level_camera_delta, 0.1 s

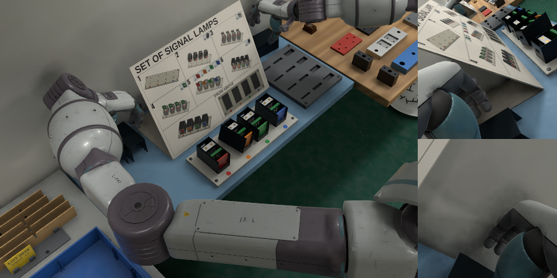R 180 1085 1334, -17 96 21, -59 -27 76, 67, tips 21 15 153, 30 102 155, 6 101 155. L -237 1077 893, 2 100 3, -70 4 -71, 56, tips 21 -20 153, 30 -96 155, 5 -96 155. Base. Camera 1173, 0 78 62, 100 0 0

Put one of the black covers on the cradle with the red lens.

R502506499501501500501t500500500i500500500m500499500 L500500500500500500499t500500500i500500500m500500500 B500500500
